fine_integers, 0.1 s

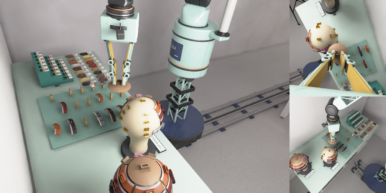R 733 407 339, -1 0 -100, 85 -53 0, 22. Camera 1040 1067 788, -44 -68 -59, -87 49 8
73285,40714,33925,27493,15202,-94,2151

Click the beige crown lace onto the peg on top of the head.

70681,45277,35122,26621,16817,-62,16
